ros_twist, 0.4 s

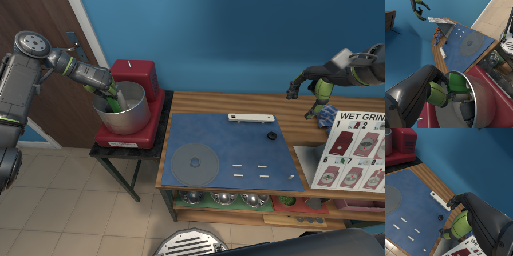R 373 -345 330, 0 1 -100, 100 -2 0, 61, tips 15 9 124, 24 85 125, 6 85 126, -10 40 66, -22 39 60. L 589 205 245, 29 -9 -95, 23 97 -2, 7, tips 15 -31 124, 16 -60 125, 7 -45 62, -10 -43 56, -22 -42 51. Base. Head -9 50. Camera 99 -13 620, 63 -10 -77, -15 -99 0

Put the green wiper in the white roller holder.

right_twist: {linear: {x: 0.000, y: 0.000, z: 0.000}, angular: {x: 0.00, y: 0.00, z: 0.00}}
right_gripper: {position: 0.061}
right_thumb: {thumb_x: 0.000, thumb_y: 0.000, thumb_z: 0.000}
right_index: {index_x: 0.000, index_y: 0.000, index_z: 0.000}
right_middle: {middle_x: 0.000, middle_y: 0.000, middle_z: 0.000}
right_ring: {ring_x: 0.000, ring_y: 0.000, ring_z: 0.000}
right_little: {little_x: 0.000, little_y: 0.000, little_z: 0.000}
left_twist: {linear: {x: 0.001, y: 0.002, z: -0.065}, angular: {x: 0.00, y: 0.00, z: -0.01}}
left_gripper: {position: 0.000}
left_thumb: {thumb_x: 0.000, thumb_y: 0.000, thumb_z: 0.000}
left_index: {index_x: 0.000, index_y: 0.000, index_z: 0.000}
left_middle: {middle_x: 0.000, middle_y: 0.000, middle_z: 0.000}
left_ring: {ring_x: 0.000, ring_y: 0.000, ring_z: 0.000}
left_little: {little_x: 0.000, little_y: 0.000, little_z: 0.000}
cmd_vel: {linear: {x: 0.000, y: 0.000}, angular: {z: 0.000}}
head: {pan: 0.00, tilt: 0.00}
